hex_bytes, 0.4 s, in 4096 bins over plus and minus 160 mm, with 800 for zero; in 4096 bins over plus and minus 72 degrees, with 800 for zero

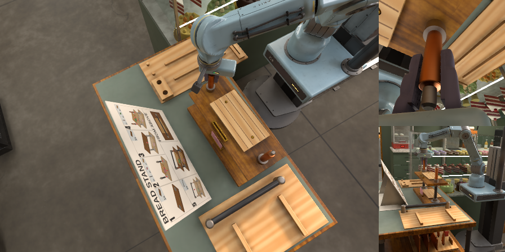R 32 609 370, 0 100 0, -98 0 21, 20. Base. Camera 853, -5 95 32, 100 5 0

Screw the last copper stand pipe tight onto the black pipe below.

7A07DD803801800D23FF5800800800
